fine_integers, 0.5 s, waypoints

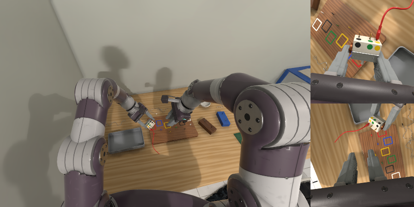R 421 -38 263, 11 38 -92, 97 16 19, 25. L 500 74 137, -4 -58 -81, -67 62 -41, 50. Base. Camera 24 5 776, 70 4 -71, 6 -100 0
42117,-3786,26322,-18575,-22706,-5562,2460,49978,7394,13686,9718,-25962,8039,5015,0,0,0

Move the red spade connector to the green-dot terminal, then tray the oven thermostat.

42528,-2595,24863,-19839,-20595,-5735,2460,47139,4710,14414,14653,-21365,7597,4033,24,-7,-5
